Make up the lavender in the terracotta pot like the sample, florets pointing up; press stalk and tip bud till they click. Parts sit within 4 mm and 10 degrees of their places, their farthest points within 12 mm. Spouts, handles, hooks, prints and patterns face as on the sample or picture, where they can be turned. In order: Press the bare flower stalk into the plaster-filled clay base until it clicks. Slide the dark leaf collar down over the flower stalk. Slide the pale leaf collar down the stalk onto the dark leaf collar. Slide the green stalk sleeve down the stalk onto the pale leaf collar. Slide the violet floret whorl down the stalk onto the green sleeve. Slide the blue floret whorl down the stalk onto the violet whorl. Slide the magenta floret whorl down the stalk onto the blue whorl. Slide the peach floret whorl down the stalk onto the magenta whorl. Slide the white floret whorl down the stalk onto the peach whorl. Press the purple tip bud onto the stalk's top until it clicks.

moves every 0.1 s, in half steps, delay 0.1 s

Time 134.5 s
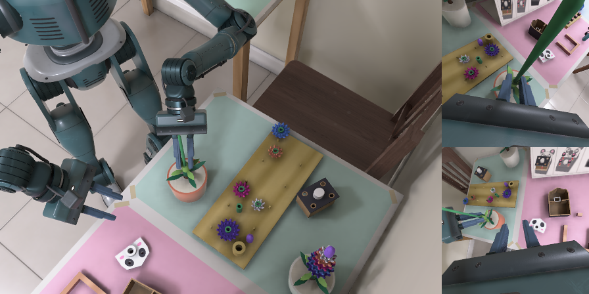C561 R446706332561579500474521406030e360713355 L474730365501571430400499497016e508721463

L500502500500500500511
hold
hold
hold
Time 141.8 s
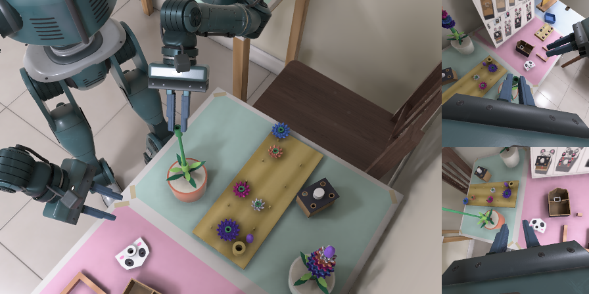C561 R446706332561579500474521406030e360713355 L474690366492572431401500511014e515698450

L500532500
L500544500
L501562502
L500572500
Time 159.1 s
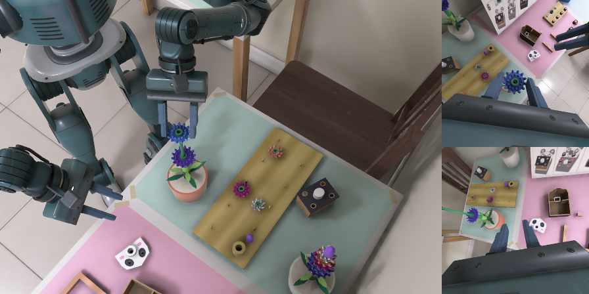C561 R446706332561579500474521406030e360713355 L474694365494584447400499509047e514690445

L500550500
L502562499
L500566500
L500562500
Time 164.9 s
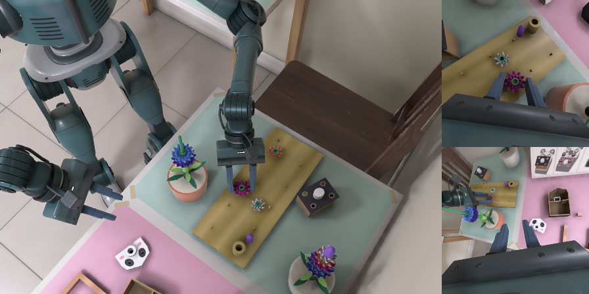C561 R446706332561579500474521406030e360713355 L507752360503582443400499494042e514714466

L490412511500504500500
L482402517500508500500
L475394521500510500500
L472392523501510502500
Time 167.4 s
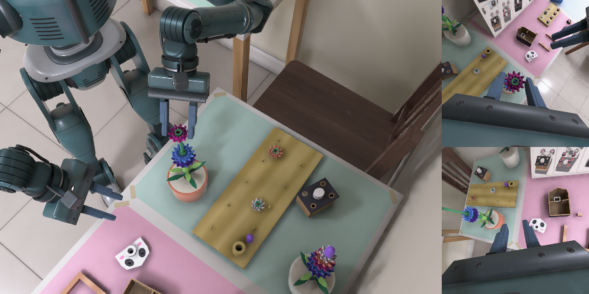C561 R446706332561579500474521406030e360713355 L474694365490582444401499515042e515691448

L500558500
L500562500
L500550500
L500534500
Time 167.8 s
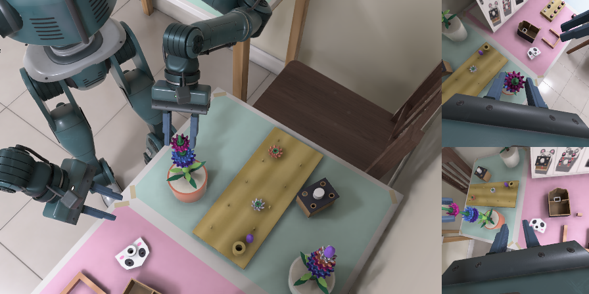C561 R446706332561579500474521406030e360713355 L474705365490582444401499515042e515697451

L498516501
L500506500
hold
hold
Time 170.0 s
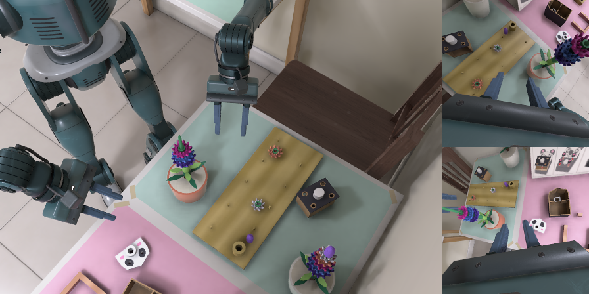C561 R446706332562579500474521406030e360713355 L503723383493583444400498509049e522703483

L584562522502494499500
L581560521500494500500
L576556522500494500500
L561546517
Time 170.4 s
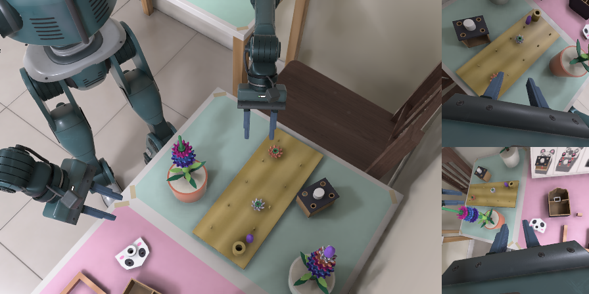C561 R446706332561579500474521406030e360713355 L520736387496583444400498505049e522704492

L541532511
L522516505502498499500
L508506502
hold
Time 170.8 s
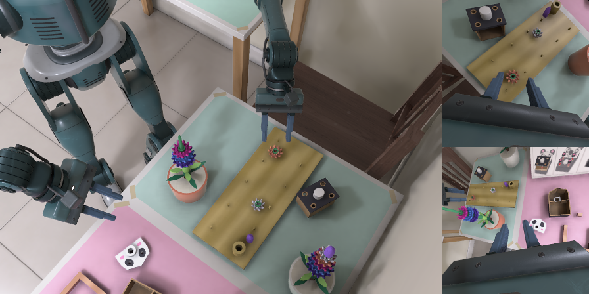C561 R446706332561579500474521406030e360713355 L530744390497583445400498502049e522704495

hold
hold
hold
L499512496
L499526491
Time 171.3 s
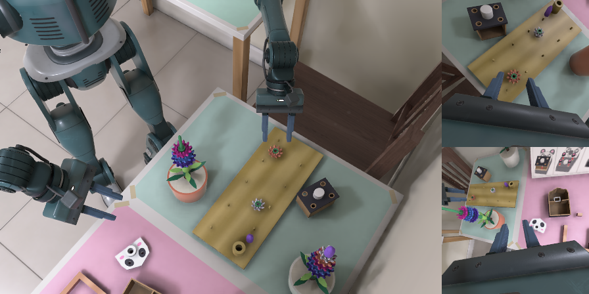C561 R446706332561579500474521406030e360713355 L530744390498583445400499502049e521704495

L500540488
L500546486
L498540487
L501528490
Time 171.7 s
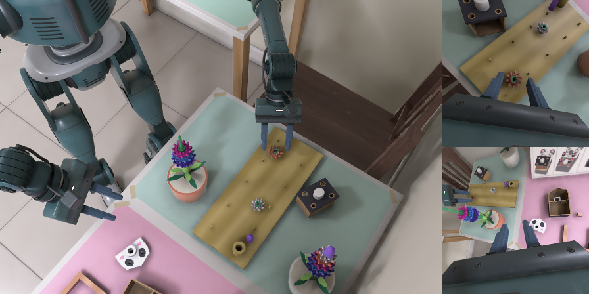C561 R446706332561579500474521406030e360713355 L530753387497583445400498502049e520708492

L499514496
L500506500
hold
hold
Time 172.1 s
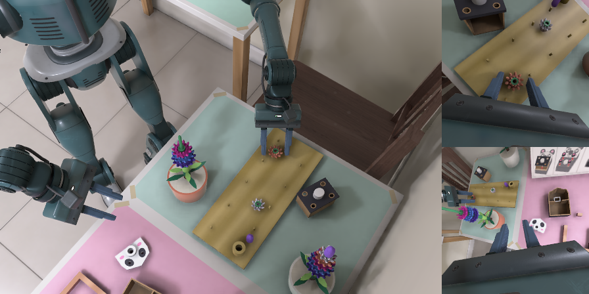C561 R446706332561579500474521406030e360713355 L530755386497583445400498502049e520709491

L500498500500500500485
hold
hold
L500500500
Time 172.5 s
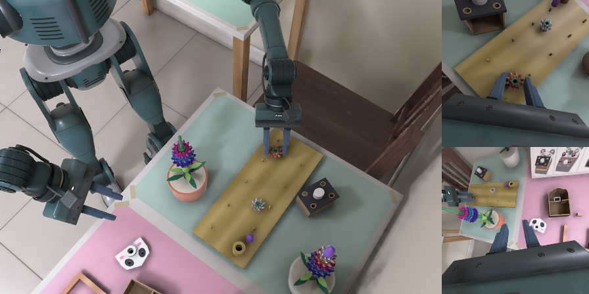C561 R446706332561579500474521406030e360713355 L530755386497583445400498502036e520709491

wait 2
L500498500
L500486500
L500470500
L496448498
L490432495
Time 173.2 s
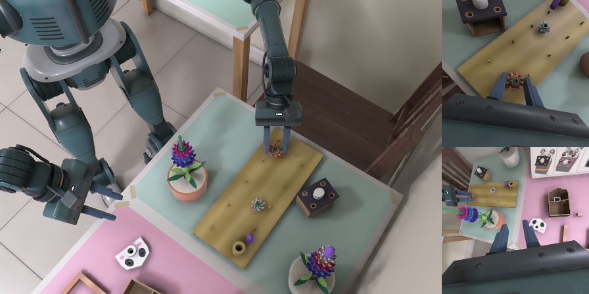C561 R446706332561579500474521406030e360713355 L530752386497583445400499502036e520708491

L468420488
L448414479
L435412473500502500500
L432412473
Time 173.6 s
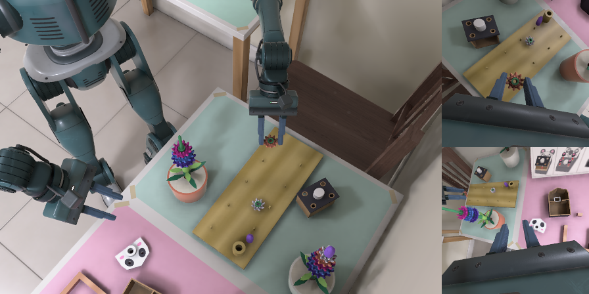C561 R446706332561579500474521406030e360713355 L522734383498583445400499503036e522703486

L429412472500502500500
L429414472500502500500
L429414472
L428414471500502500500
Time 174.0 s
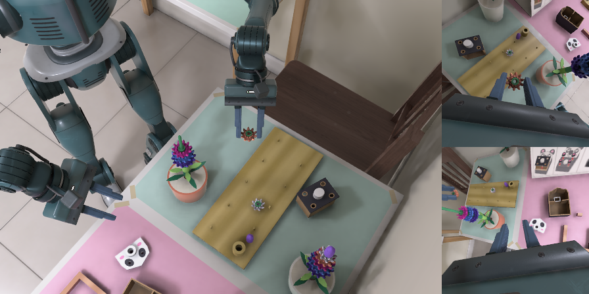C561 R446706332561579500474521406030e360713355 L508716378497584445400499504036e523699474

L425418470
L423424469500504500500
L417432468
L416442467
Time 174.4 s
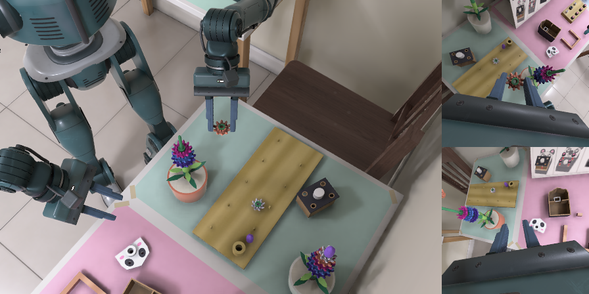C561 R446706332561579500474521406030e360713355 L492699372496584445400500506036e520692458

L423458469498502501500
L436474475
L457486482
L473494489
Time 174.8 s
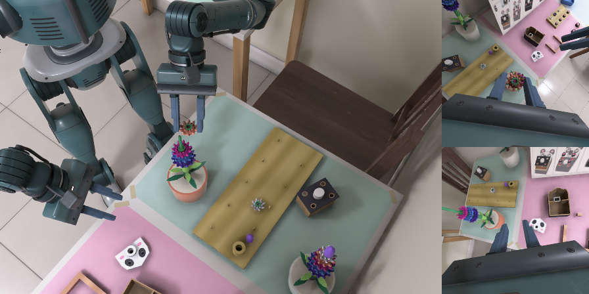C561 R446706332561579500474521406030e360713355 L477691366495583445400499507036e515688446

L488498496
hold
L500500500
hold
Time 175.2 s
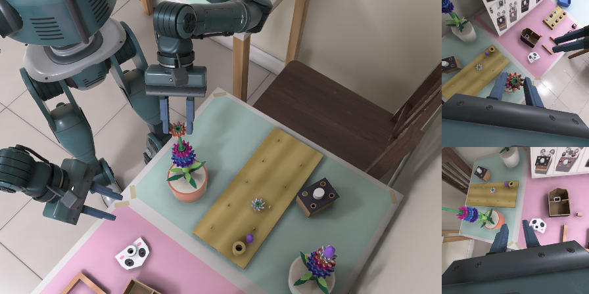C561 R446706332561579500474521406030e360713355 L475691365495583445400499507036e515688445

hold
L499504498
L499508498
L499512498
L500516500
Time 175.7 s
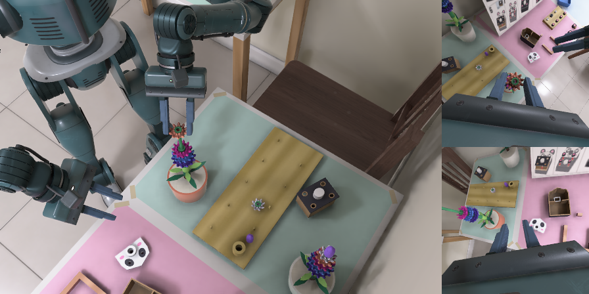C561 R446706332561579500474521406030e360713355 L474692365495583445400499507036e514688445

L500524500
L502532499
L502542499
L500546500
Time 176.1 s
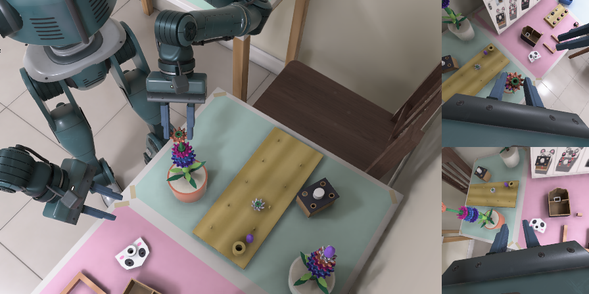C561 R446706332561579500474521406030e360713355 L474696365495583445400499507036e515691447

L500542500
L500528500
L500514500502500499500
L500506500
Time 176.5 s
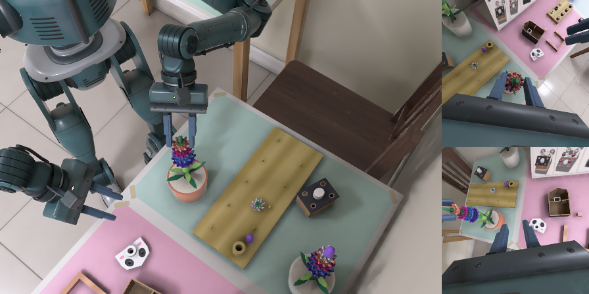C561 R446706332561579500474521406030e360713355 L474704365495583445400499507036e515695449

hold
hold
hold
L500500500500500500511
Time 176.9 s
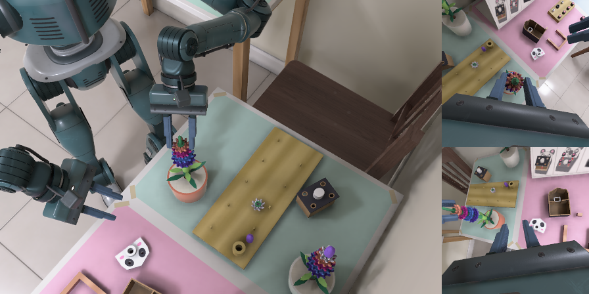C561 R446706332561579500474521406030e360713355 L474705365496584445400499507036e515695449

hold
hold
hold
L500496507
L500488519
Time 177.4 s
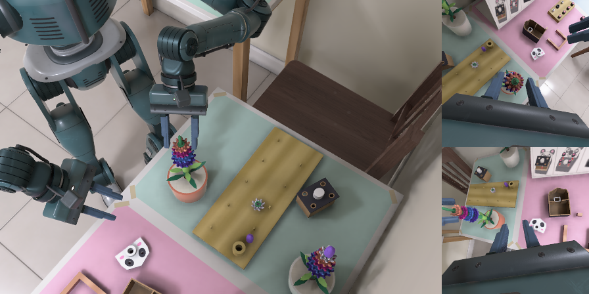C561 R446706332561579500474521406030e360713355 L474705365496584445400499507047e515695449

L508480538
L520472556500498500500
L545488547500494500500
L575520513498488501500
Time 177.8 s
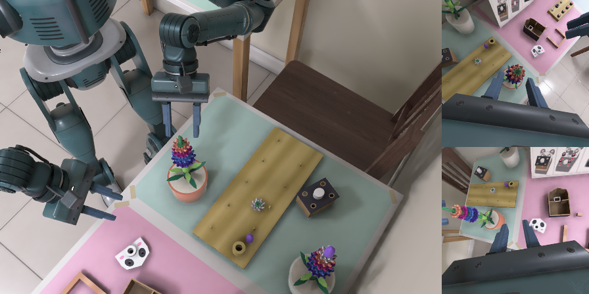C561 R446706332562579501474521406030e360713355 L476701372496584445400500506047e518694454

L591552481498484501497
L592570466497484499500
L582578461497484499500
L574584459497484499500
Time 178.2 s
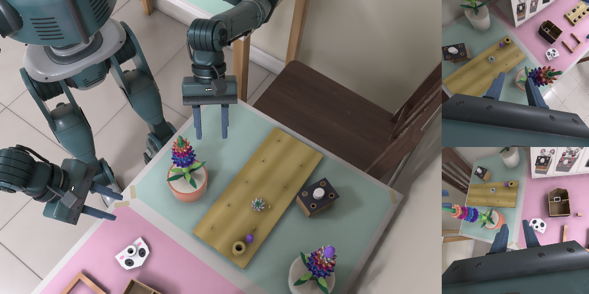C561 R446706332561579500474521406030e360713355 L493709371501583444400499497044e520698463

L567588456496484498500
L559590454496484498500
L553590453497486499500
L550586455497488499500
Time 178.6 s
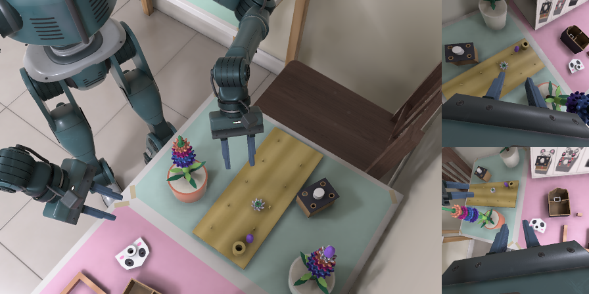C561 R446706332561579500474521406030e360713355 L507727362508582443401499485044e518704464

L541572464497490499500
L528548474497492499500
L515528486497494499500
L504510492
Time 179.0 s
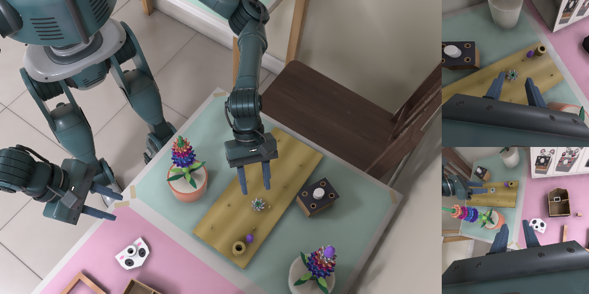C561 R446706332561579500474521406030e360713355 L516742354512581443403498478044e515709460

L501502497
hold
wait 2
L499512496
L502526492
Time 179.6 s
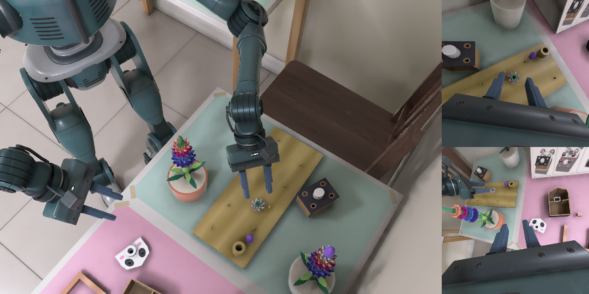C561 R446706332561579500474521406030e360713355 L517744353513581442403498476044e514710459

L501542487
L503546486
L501540487
L503528491
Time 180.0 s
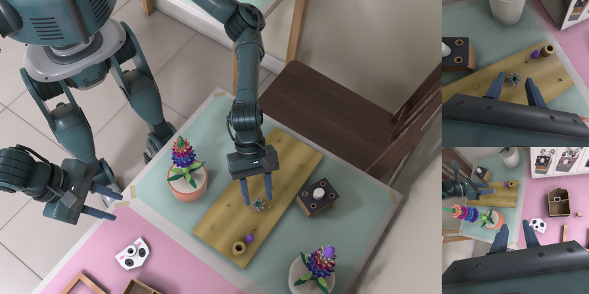C561 R446706332561579500474521406030e360713355 L517751351513581442403498476044e512712458

L502514496
hold
L500500500
hold
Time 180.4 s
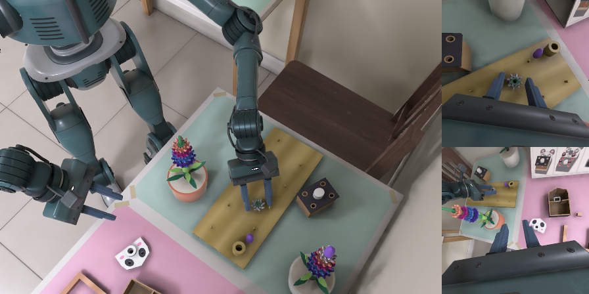C561 R446706332561579500474521406030e360713355 L517755350513581442403498476044e511713457

L500500500500500500484
hold
hold
hold
hold
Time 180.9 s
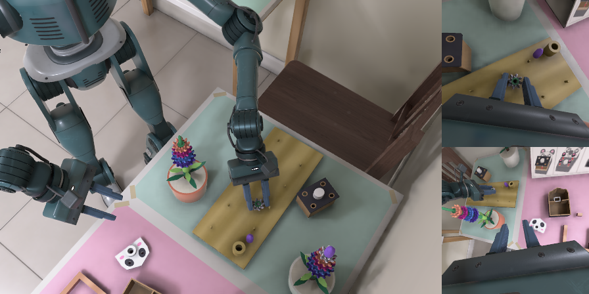C561 R446706332561579500474521406030e360713355 L517754350513581442403498476030e511713457

hold
L500498500
L500488500
L500474500
L498454501
L494438502500502500500
